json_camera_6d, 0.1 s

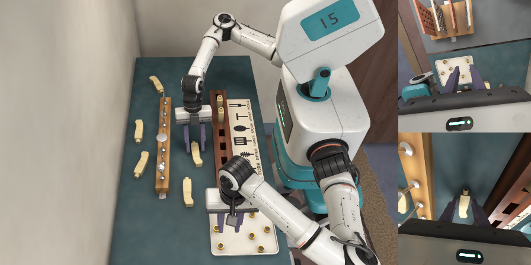R -15 57 1391, 4 86 51, 99 -10 8, 44. L 81 259 1006, 0 66 75, -100 2 -2, 32. Base. Camera 1106, 0 -66 -75
{"right": {"position": [-0.015, 0.057, 1.391], "rotation": [-0.122, -0.505, 0.855, 0.992, -0.099, 0.083], "gripper": 0.044}, "left": {"position": [0.081, 0.259, 1.006], "rotation": [0.030, 0.753, -0.658, -1.000, 0.022, -0.020], "gripper": 0.032}, "base": [0.000, 0.000, 0.000]}

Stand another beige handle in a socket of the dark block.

{"right": {"position": [-0.016, 0.054, 1.395], "rotation": [-0.095, -0.230, 0.969, 0.992, -0.098, 0.074], "gripper": 0.044}, "left": {"position": [0.081, 0.259, 1.006], "rotation": [0.030, 0.751, -0.659, -1.000, 0.023, -0.020], "gripper": 0.032}, "base": [0.000, 0.000, 0.000]}
